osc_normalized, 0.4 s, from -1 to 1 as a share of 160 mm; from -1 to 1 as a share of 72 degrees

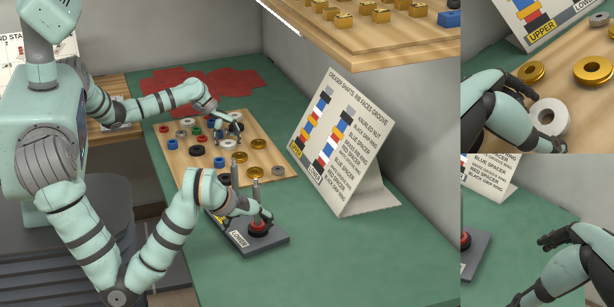R 440 -220 967, 0 34 -94, 100 0 0, 81, tips 13 -10 103, 18 89 104, 3 90 105. L 487 445 827, -3 -38 -93, -100 8 0, 41, tips 13 -2 105, 13 -75 106, 5 -37 62. Base. Camera 293 -1304 1765, 10 87 -49, 99 -15 -6

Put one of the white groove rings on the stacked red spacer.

[0.000, 0.000, 0.000, 0.000, 0.000, 0.000, -1.00, 0.000, 0.000, 0.000, 0.000, 0.000, 0.000, 0.000, 0.000, 0.000, 0.003, -0.001, -0.013, 0.000, 0.000, 0.000, 0.15, 0.000, -0.018, 0.000, 0.000, 0.033, 0.000, 0.000, 0.000, 0.000, 0.000, 0.000, 0.000]
